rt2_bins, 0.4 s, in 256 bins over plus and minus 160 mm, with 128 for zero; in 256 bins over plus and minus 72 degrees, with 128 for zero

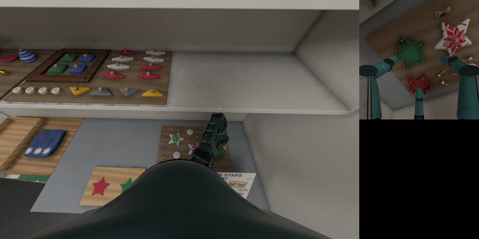R 432 -248 112, 3 1 -100, 83 55 4, 101, tips 0 -59 153, 51 30 153, -51 29 153. Base. Camera 101 0 897, 56 0 -83, 1 -100 0

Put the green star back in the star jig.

0 115 117 130 128 131 130 80 128 128 128 128 128 128 128 128 128 128 128 128
